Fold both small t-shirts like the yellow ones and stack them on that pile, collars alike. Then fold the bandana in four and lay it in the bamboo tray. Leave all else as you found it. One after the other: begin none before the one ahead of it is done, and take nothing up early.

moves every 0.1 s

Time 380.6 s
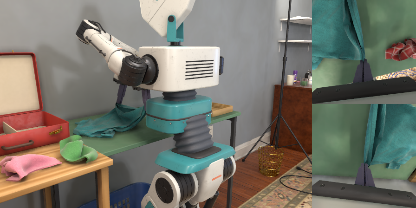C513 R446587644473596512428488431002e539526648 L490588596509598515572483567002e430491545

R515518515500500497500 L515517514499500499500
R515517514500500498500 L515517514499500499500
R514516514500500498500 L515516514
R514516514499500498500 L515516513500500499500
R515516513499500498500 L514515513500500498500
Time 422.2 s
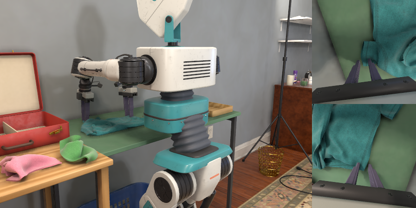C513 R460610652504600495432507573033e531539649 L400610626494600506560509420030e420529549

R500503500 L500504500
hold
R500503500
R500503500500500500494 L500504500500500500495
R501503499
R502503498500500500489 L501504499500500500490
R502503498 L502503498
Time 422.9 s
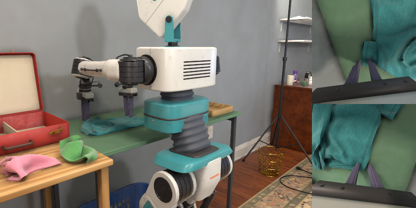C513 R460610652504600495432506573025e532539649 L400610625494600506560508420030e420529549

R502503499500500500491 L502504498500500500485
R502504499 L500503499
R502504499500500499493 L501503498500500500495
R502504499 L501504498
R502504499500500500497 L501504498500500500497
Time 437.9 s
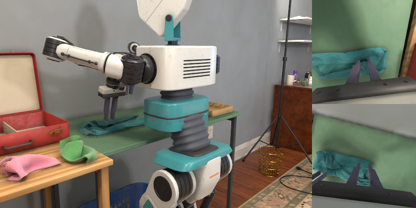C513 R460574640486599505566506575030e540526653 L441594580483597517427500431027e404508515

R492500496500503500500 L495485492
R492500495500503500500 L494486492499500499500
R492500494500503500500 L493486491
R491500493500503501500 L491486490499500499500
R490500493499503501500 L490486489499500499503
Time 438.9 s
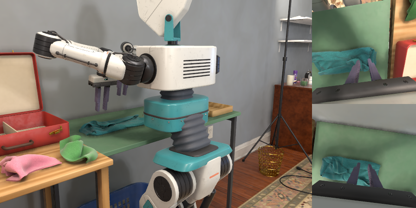C513 R451574634486599506572506569030e531525649 L434581572486598516427500432030e403504498

hold
hold
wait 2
B496500500
B488500500
B480500500
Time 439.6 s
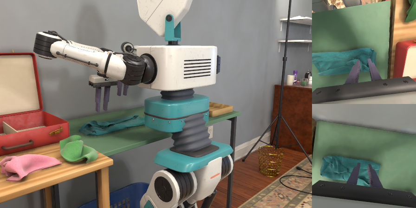C513 R452574632486599506572507569030e533525648 L435582570486598515427500432030e405504497

B482500500
B492500503
B500500514
B502500531
R499500499 L499500499 B501500547
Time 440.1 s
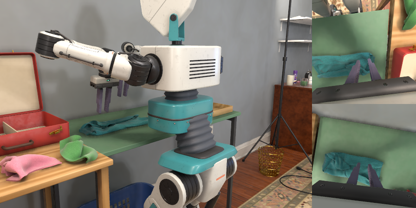C513 R451574626485599505569507572030e530525645 L436581563485598514430500428030e409504488

L500499498 B500500558
R499500499 B499500562
B500500560
B500500552
B500500539
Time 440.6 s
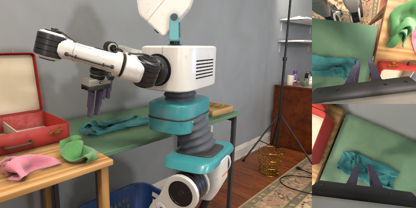C513 R431574604485599502551506585030e504525640 L431581540483598511447500415030e420505461

B500500521
R501500501
R501500502 L500500501
L500500501
hold
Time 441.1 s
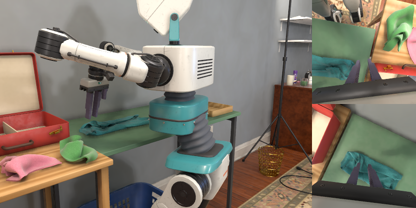C513 R428574601485599501548507587030e500525639 L430581536482598510451500413030e423504457

hold
hold
R490506499501502498503 L496502509501502500503
R479512497502505497506 L493505519501505500504
R476514496502506497500 L492508522501506500500
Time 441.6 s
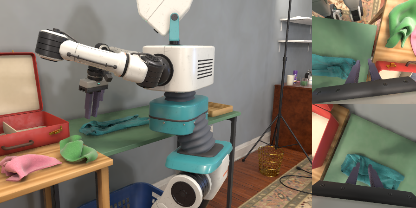C513 R422577600488599503553503585036e496525635 L428583541483598512447501416031e422505460

R478514496502506497506 L493508521502506501506
R480514495502506497500 L494508520502505501500
R481514494502506497503 L494509519502505500500
R483514494502506497500 L496510517502506500500
R486514492502506497500 L498510516502506501500
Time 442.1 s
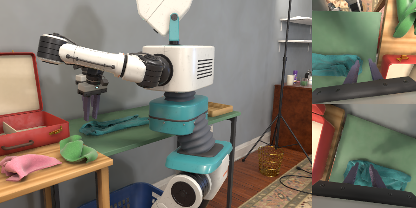C513 R412585597496600507562497578042e486526620 L425588552484597517438503422036e419508468

R488514491502506498500 L498511516502506500500
R489515491502506499500 L499512516502506499503
R489515491502506500500 L499514515502506499500
R490515490502506500500 L500515514502506499500
R491515491502506500500 L502516513502506498500
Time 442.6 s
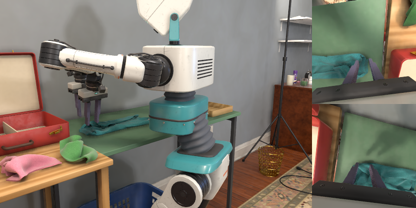C513 R407593592500599511571492570042e480528606 L425595560488597521429506429039e418513474

R493514492502505500500 L502515511502506498500
R495508495501503500500 L501509507502504499500
L501503502
Le501495501
hold
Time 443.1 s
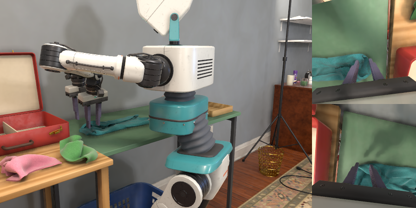C513 R405596590500599512573491568042e478530599 L426599562490597524426509433039e417515475

hold
R501504495 L501502499501500501500
R502508489499500501500 L501505498
R502509488499500502500 L502507497501500502500
R502509490 L501507498502500502500
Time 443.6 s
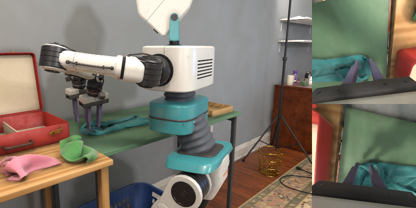C513 R406599586498599512573493568042e478531601 L426601561488596525426508433039e417515474

R502510493500500501500 L501507498502500501500
R501510494499500502500 L501507499502500501500
R501510496 L500508500
R500510498 L500508500
R500511499 L500508499
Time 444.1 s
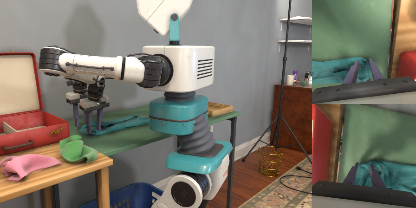C513 R406605584497599511574495568042e479535602 L426605561487595527426509433039e417518473

R500512499 L500509499
R500512499 L500510500
R500511500 L500509500
R500507500 L499505500
R500502500
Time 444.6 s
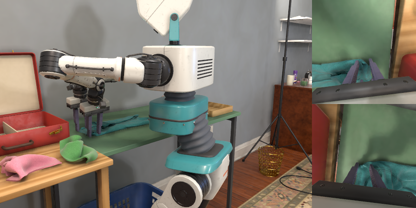C513 R406610583497599511574495568042e479537601 L426609561487595528426509433039e417520474

L500500500
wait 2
R500502500 L500501500
R500503500 L500502501
R500504501 L500503501
R500505501 L499503501
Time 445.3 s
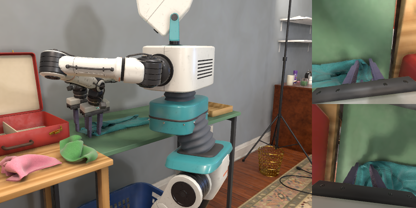C513 R406610583497599511573495568042e479538601 L426610561487595527426509433039e417520474

R500505501
L499503501
hold
R500504501500500499492 L499503501500500500495
L500503501
R501504502501500500490 L501503502500500500489
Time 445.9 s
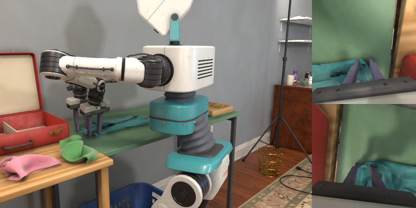C513 R406610583497599511573495568034e479538601 L426610561486595527426508433039e417521475

R502504503501500500495 L502502503
R502504503500500500490 L503502504500500499486
R503504503 L503502503
R503504503500500500494 L502502503501500500492
R503505503 L503502503
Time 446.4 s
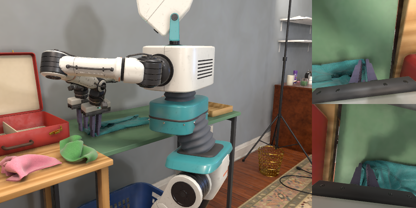C513 R407610584496599511573495568017e480538604 L427610562486595527426508433016e417521476

R502505503500500499493 L502502503501500500495
R503505503 L502502503
R502505503500500500496 L502503502500500499497
R503505504 L502503502
R503505504 L502503502
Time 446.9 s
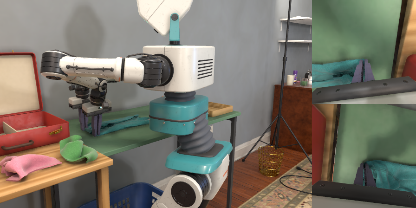C513 R408610585496599511573495568006e480538605 L428610563486595528427509433007e417521477

R503504504 L502503502
L502504502
R502505503
L501503500
hold
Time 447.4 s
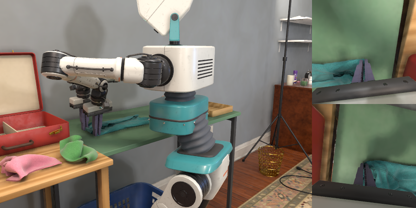C513 R409610586496599511573495568006e481538607 L429610564486595528427509433007e417521478

L501504500
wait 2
R502497502499500499500 L502496500498501500500
R504490503 L504489500497501500500
R504485504498501500500 L504484502497500501495
R504483503 L504482502497500501500
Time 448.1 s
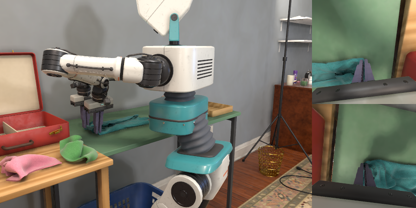C513 R410607587497600509574496568005e482537610 L430606564486596525426506433006e417518480

R504482505498500500500 L504482503497500501500
R505482504497500501500 L505483504497500502500
R506483506497500502500 L506483505496499502500
R506483506 L507483505496499502500
R507482506498500501500 L507483506497500502500
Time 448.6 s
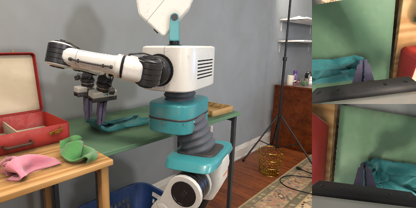C513 R413598589495600506574500568005e485533618 L433597566483597519427500432004e418512487

R507483506497500501500 L507485506497500502500
R504490505498500501500 L505491504
L502497502
hold
hold
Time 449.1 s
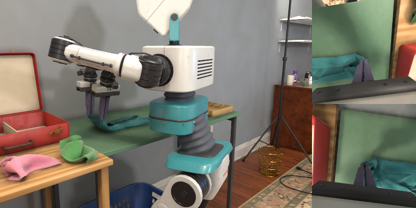C513 R415592591493600503574503568005e487531622 L435592568481597516427496432004e419509491

R501500501
R501499501 L500499500500500501500
R503491502 L503491502
R505482504499500501500 L506483505499499501500
R507479506 L508480507499499501500
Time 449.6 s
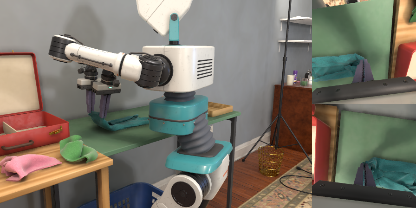C513 R416589592493600503574503568005e488530624 L436589569480597516427496432004e420507492

R508481507499499501500 L509481508
R509483507499499501500 L509482508500500501500
R510484508 L510484508499500502500
R511485510 L512486510e508487515
R512487511500500500500 L512487511
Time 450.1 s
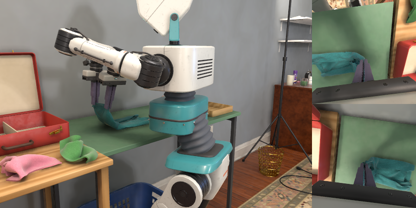C513 R421579597491600501573506568005e492526631 L442579574477596514427493432004e423501499

R513488512499500501500 L513488512
R514489513 L514489512500499501500
R515490514 L515490513
R515492513 L515491514
R515493513 L515493514
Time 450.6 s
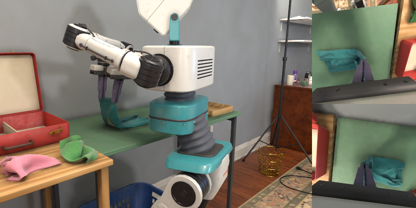C513 R429573604490599500573508568005e500524639 L450573581476596514428492431004e428497508

R515494514 L515494514
R516495515 L516495514
R516495515499500500500 L516495514
R516496514 L516496514499500501500
R515498514 L515497513
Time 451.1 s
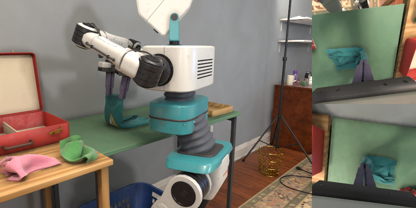C513 R438570612489599499573508568005e508524646 L458570589476596513428491431004e434496517

R510499509500500500500 L510499509
hold
L500500500
hold
hold
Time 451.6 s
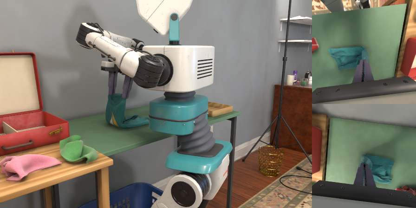C513 R440570614489599499573508568005e511524648 L461570591476596513428491431004e436495520

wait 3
R499500499 L499500499
B500500498
R499500499 L499500499 B500500495
R498500499500499500500 L499500499500499500500 B500500492
R497500497 L498500498 B500500490
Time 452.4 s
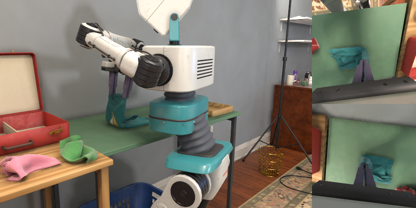C513 R441570614489599499573508568005e512524648 L461570592476596514427491432004e436495521

R496500495500499500500 L497500496500498500500 B500500487
R494500494500498500500 L496500495 B500500485
R493500493500497500500 L495500494499498500500 B500500483
R492500491500497501500 L493500493499497500500 B500500482
R490500490500497501500 L492500492500497500500 B500500480
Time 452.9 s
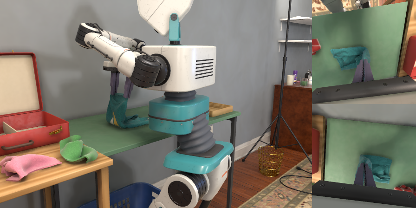C513 R443570616489599499574509566005e516524647 L463570593476596514426491433004e434495525

R489500489500497500500 L492500491500497500500 B500500479
R488499489500497500500 L492500490500496500500 B500500478
R488500488500496500500 L491500490500496501500 B500500478
R488500487500496500500 L490500490500496501500 B500500477
R487500487500496500500 L490500489499496500500 B500500477
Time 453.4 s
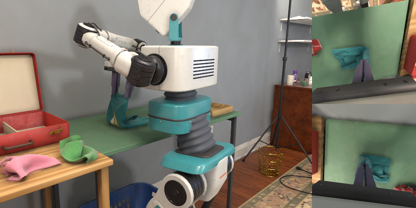C513 R444570617489599499575509565005e519523644 L464570594476596515425491434004e431495528

R486500487500496500500 L490499489499496500500 B500500477
R486500486500495500500 L490500489500495500500e495495489 B500500478
R487500486501495501500 L490500490500495500500 B500500479
R487500486500496501500 L491500490500496500500 B500500480
R487500487500496500500 L491500490500496500500 B500500482
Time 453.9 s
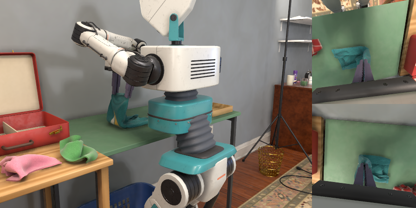C513 R444570618489599500575508565005e521522639 L464570594476596514425491434004e428493532

R488500488500497500500 L491500490500496500500 B500500484
R489500489500497500500 L491500491499497500500 B500500486
R490500490500497500500 L492500492499497500500 B500500488
R491500491500497501500 L494500493500497500500 B500500490
R492499492500497501500 L495500494500498500500 B500500493
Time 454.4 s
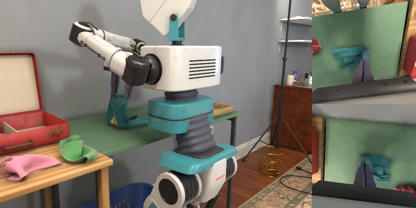C513 R443570617489599499575509566005e521521635 L463570593476596514426491434004e425493533

R494499494 L495499496500498500500 B500500495
R495500495500499500500 L496500496
R496500497500499500500 L497500497500499501500
R497500497 L498500498500499501500
R499500497500499500500 L499500498500499500500
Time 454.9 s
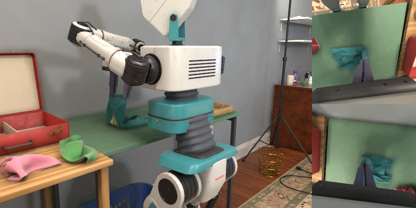C513 R441570615489599499574509567005e519521633 L462570592475596514427491432004e424493532

R500500499
R500500500
hold
hold
hold
Le495511502
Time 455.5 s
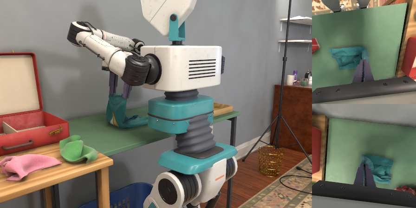C513 R441570615489599499573509568005e519521633 L462570592476596514427491432004e424493532

Le493518504
R501500501 L501501501e496517506
R507500506 L507501506e503510511
R513501511 L514501511
R515502514 L516501514
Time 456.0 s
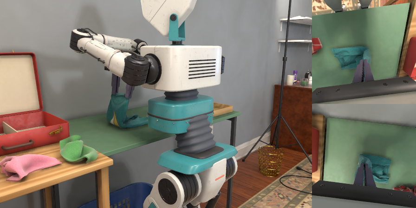C513 R445570618489599499573509568005e522522636 L465570595476596513427491432004e424500537

R514502513499499501500 L515502514499499500500
R514502512 L515502513
R514503513 L515503513
R514504513 L515504513500500501500
R514505513 L515506513
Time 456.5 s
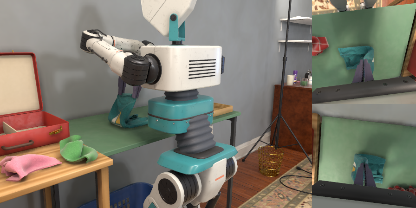C513 R452571624488599498573510568005e531524642 L473571602475596512428490431004e432500546

R515507513 L515507513
R515509513500500501500 L514508513
R514510513 L513510512
R513510512499500500500 L513511511
R512511511 L513511511500500501500
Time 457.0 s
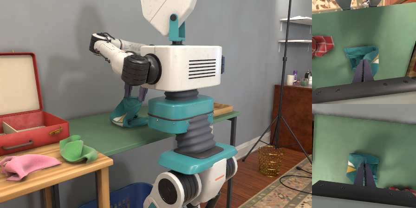C513 R460577632487599497572511568005e540527647 L481577609474596512428489431004e440503554

R511512510 L512511511
R511512510 L511512510
R510513509500500501500 L511513509500500500500
R510515509 L510514508e511513510
R510515509 L510515508
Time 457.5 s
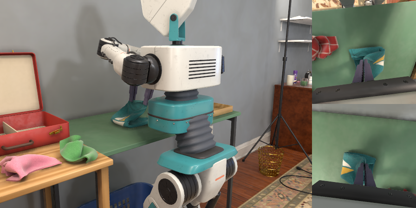C513 R466583636486599497572512568005e548531649 L487583614474596511428488431004e447508559

R508516508499500500500 L509516507499500500500
R508517507 L507517507
R507519506 L507519506
R506518505 L507517505
R503510503500500501500 L504510503500500501500
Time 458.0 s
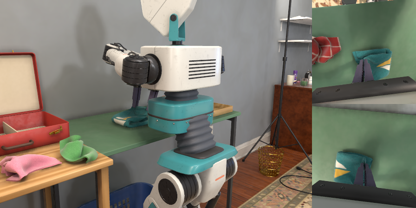C513 R470593640486599496572512568005e553536650 L491593617473596510428487431004e452514563

R501503501
hold
hold
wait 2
R500500500 L500501500
R501505501500500499500 L501506501502500498500
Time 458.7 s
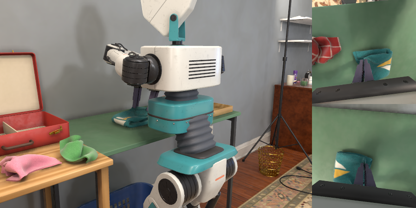C513 R470594640485599496572513568005e554537650 L491594618473596510428487431004e453514564

R502510502 L502510501503500496500
R503513502501500499500 L503512501504501495500
R503513502 L503513502504501496500
R503513502501501499500 L503513502504501496500
R503512502 L503512502503501496500
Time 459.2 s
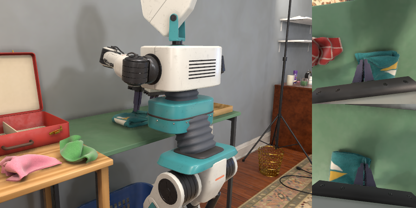C513 R472600641487599497573511568005e555539650 L493600619480596517427497432004e448518562

R501507501 L502507501502500497500
R501502501 L501502500
hold
R500500500
hold
R500500500501500500509 L500500500500500500514
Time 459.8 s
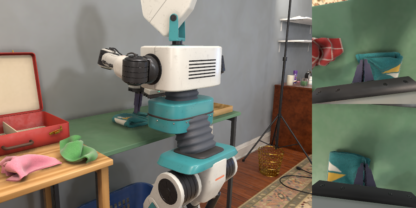C513 R472602642488599498573511568005e555540650 L493602619483597519427500432004e447519562

R501501501501499499500 L502501501501500499510
R502502503502499498517 L503502502502501497518
R504502505502500498500 L505502504503501496500
R506501506503500497500 L507501507504501495505
R508500507503500497500 L508500508505501495500
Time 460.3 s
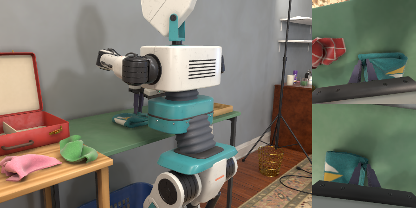C513 R474602644491600501573506568022e554539650 L495602621488596524426507433018e445521561

R508498507503500497500 L508498507505501496506
R508497508502500497500 L508497507504500496500
R507496507502500498500 L507496507503500496500
R504493505 L504493505503501497500
R502490503500500499503 L501490501
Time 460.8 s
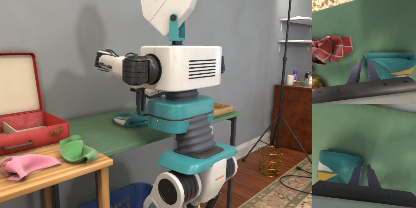C513 R477600647495600505573500569022e555537651 L499600624495595530426517435024e443521560

R501489502 L500489500501500499500
R500488502 L500489500
R500488503 L500488500501500499500
R500489503 L500488500501500499503
R500489502499500499500 L499489501
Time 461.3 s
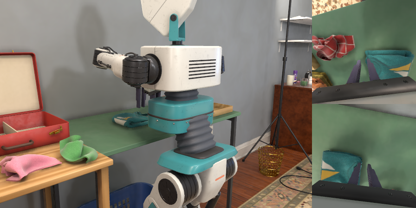C513 R478594649496600505573500569025e555535651 L499594624497595532427520435024e441518558

R500489502 L500489501
R500493501
hold
R500500500 L500500500
hold
hold
